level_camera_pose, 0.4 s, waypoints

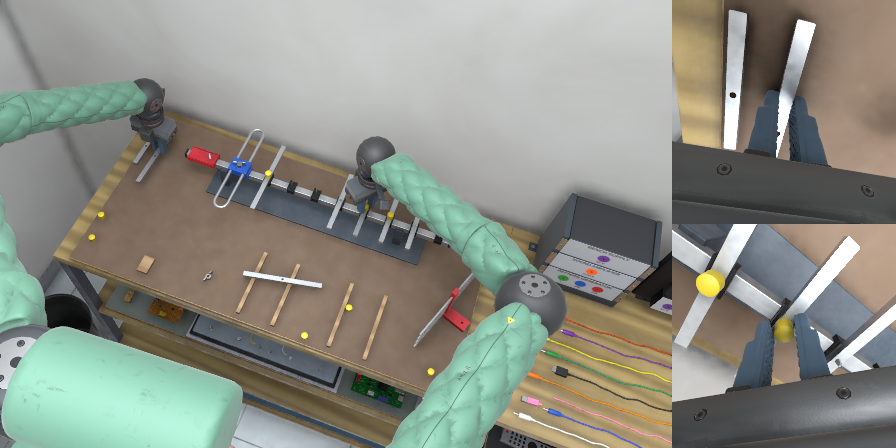R 166 1325 842, 0 100 0, -87 0 -50, 20. L -392 1419 1068, 0 100 0, 93 0 -36, 11. Camera 1455, 6 86 51, 100 -7 0
R542831460500600500413500450020 L402855517500600500593500464011

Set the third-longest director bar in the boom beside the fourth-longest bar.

R542831460500600500413500450027 L410837515500600500593500462000
